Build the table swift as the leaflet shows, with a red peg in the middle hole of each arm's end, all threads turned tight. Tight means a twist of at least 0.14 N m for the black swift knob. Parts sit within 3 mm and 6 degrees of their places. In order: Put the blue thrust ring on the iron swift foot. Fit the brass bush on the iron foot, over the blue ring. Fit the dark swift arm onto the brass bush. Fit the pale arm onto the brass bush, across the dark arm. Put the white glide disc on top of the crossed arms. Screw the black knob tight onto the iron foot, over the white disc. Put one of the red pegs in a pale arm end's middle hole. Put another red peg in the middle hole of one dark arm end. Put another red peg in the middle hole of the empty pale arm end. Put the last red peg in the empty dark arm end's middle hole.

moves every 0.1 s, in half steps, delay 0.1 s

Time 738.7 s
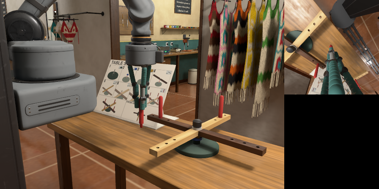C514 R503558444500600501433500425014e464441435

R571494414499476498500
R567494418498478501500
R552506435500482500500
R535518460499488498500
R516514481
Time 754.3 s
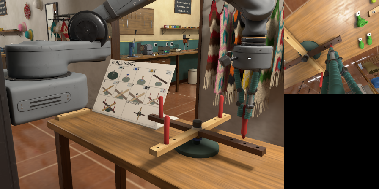C514 R578560425500600500586500449014e525460427

hold
hold
R497508497
R496514495
R497518497501500502500e504516499
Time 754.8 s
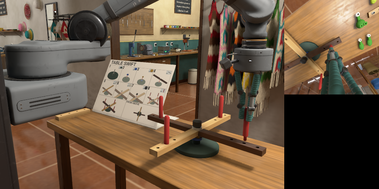C514 R578562424500600500586500449014e525461427

R500518497504500505500
R505522496506500508500
R508526494511500509500
R508526494511500509500
R505524496508500506500
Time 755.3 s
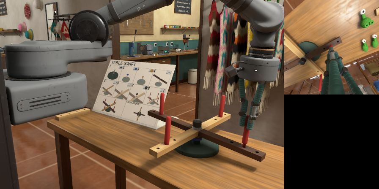C514 R579568423492599507585510449014e531468422

R502522499505500503500
R500520500
R500516500501500502500
hold
hold
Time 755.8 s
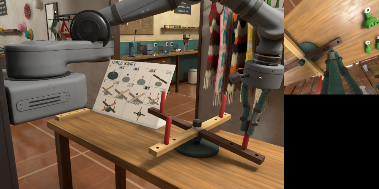C514 R579570422491599510585513449014e534471420

R498508501
hold
R498514501
R498520501
R497522503
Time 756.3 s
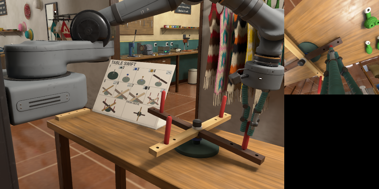C514 R579572422491599510585513449014e534471420

R497522503
hold
hold
R498504501497500500500
R497492503495500497500
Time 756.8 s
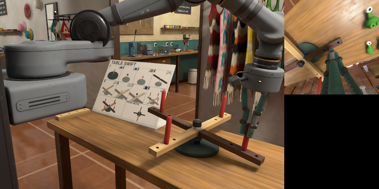C514 R579572423491599509585512449014e534471420

R494484505491500492500
R492478506489500491500
R494476508489500491500
R494480505492500494500
R497490503495500497500
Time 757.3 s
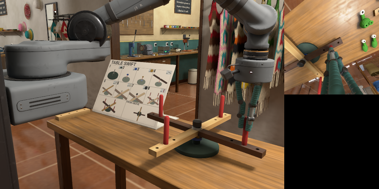C514 R578567424500600500586500448014e526464427

hold
R500500500501500502500
hold
R500500500
R500500500500500500540
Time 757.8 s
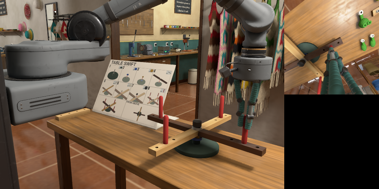C514 R578567424500600500586500449014e526464427

R500500500500500500540
R500500500500500500540
R500500500500500500537
hold
hold
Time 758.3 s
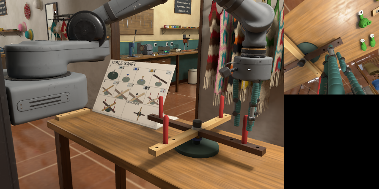C514 R578567424500600500586500449044e526464427

hold
hold
R500496500
R500472500
R500444500
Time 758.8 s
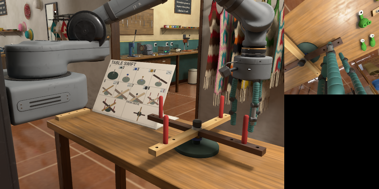C514 R578564424500600500586500448056e526462427

R493416498
R482402497
R461404494
R440418491
R437442490
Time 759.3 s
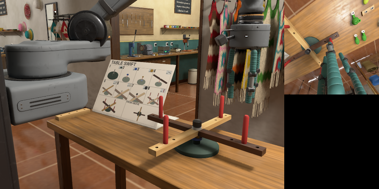C514 R570541423501600500586500448056e514447426

R448462491
R471482493
hold
hold
hold
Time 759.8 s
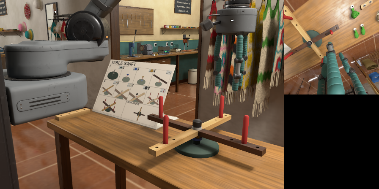C514 R563535422500600500586500448056e507442426

R498500501
hold
hold
hold
hold
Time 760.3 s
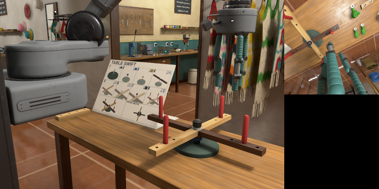C514 R563535422500600500586500448056e507442427

hold
hold
hold
hold
hold
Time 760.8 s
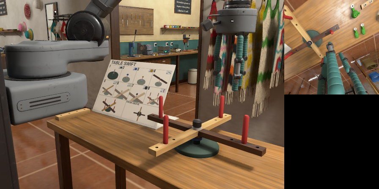C514 R563535422500600500586500448056e507442427

done
